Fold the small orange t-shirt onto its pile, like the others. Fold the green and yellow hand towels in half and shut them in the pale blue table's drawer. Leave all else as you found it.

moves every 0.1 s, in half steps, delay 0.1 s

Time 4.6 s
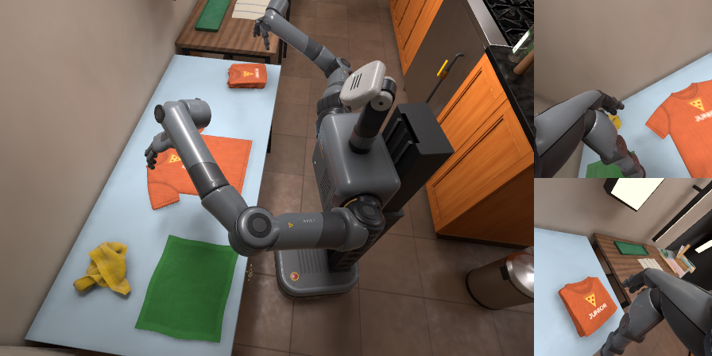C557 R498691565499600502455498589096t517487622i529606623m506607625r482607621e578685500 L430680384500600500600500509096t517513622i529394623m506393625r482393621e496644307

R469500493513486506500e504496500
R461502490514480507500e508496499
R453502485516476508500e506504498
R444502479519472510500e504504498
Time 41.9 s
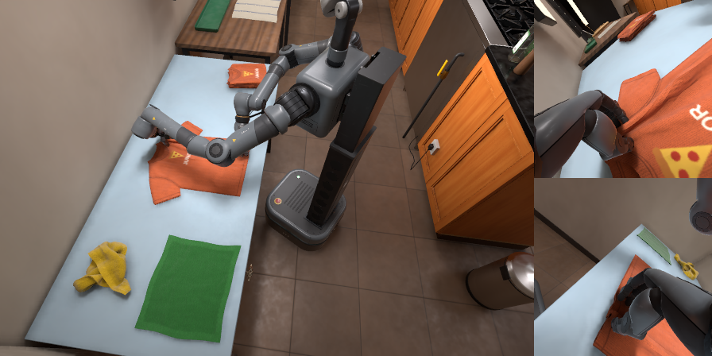C557 R480757453500600500488500401024t517529622i525568624m506570624r486567621e532702550 L390757465500600500488500401027t517474624i525432625m506430624r485432621e463702405

Rt500504499i500498500m500498500 Lt500504500i500496500
Rt500498501r500498500
Rt500496502i500501501m500500501r500498500 Lt500503500i500497500
Lt500499500i500501500m500502500r500502500
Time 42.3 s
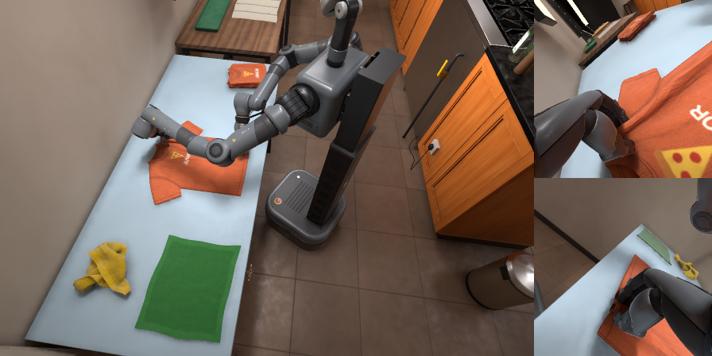C557 R480757453500600500488500401019t518531622i525566624m506568624r486565621e532702550 L390757465500600500488500401032t517477624i526429625m506429625r485430621e463702405

Rt500499501m500499501r500498500 Lt500495499i500502500m500501500r501506500
Rt500499500r500498500 Lt500490498i500504499m500502499
Rr500498500 Lt501488498i500506499m500502499
Rt499500500i500499500m500499500 Lt501489498i500506499m500503499
Rt500503500i500498500m500498500 Lt501487496i499508498m500504499
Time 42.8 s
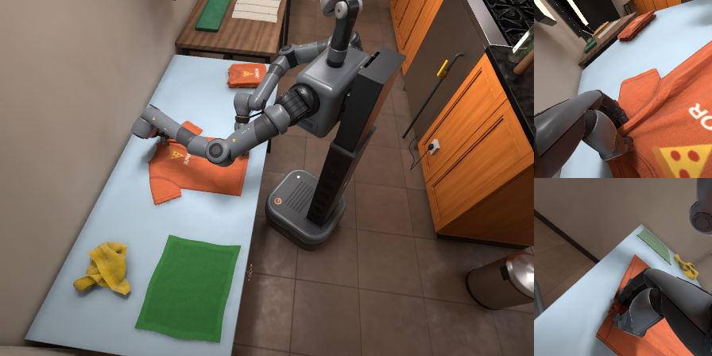C557 R480757453500600500488500401019t518531622i525566624m506567624r486563621e532702550 L390757465500600500488500401018t517468622i525434624m506432624r486435621e463702405

Rt500505499i500497499 Lt501486495i499508498m500505499r500502500
Rt501511497i499493498m500496499r500499500 Li499508498m500505499r500503500
Rt501516495i499491498m500495499 Lt501490496i499507498m500505499
Rt502517494i499490497m500494498r500498500 Lt501489496i499508498m500505499r500502500
